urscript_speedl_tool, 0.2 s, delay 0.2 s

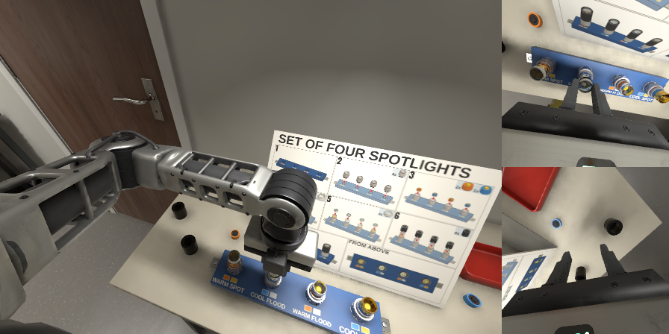R 462 396 46, 0 100 0, 52 0 -85, 54. L 48 411 164, 0 100 0, 95 0 -32, 25. Base. Camera 508, 0 67 74, 100 0 0

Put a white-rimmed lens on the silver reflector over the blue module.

speedl(in_tool([0.000, 0.000, 0.000, 0.00, 0.00, 0.00]), a=5) # right
rq_move(130) # right
speedl(in_tool([0.005, -0.001, 0.010, 0.00, 0.00, 0.00]), a=5) # left
rq_move(211) # left
set_base([0.000, 0.000, 0.00])
